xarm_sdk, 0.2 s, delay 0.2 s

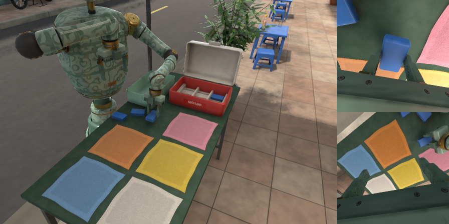R 391 -127 392, 0 0 -100, 0 100 0, 110. L 423 71 76, 6 -19 -98, 97 26 1, 50. Base. Camera 1200 -644 854, -55 60 -59, 73 69 2
right.set_servo_cartesian([391.3, -127.4, 392.4, 180.0, -0.1, -180.0])
right.set_gripper_position(850)
left.set_servo_cartesian([423.1, 71.4, 76.0, 179.4, 11.8, 104.9])
left.set_gripper_position(383)
base.move(0.0, 0.0, 0.0)

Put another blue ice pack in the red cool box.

right.set_servo_cartesian([391.3, -127.2, 392.4, 180.0, -0.1, -180.0])
left.set_servo_cartesian([429.8, 97.5, 146.9, 179.4, 11.9, 114.9])
left.set_gripper_position(336)
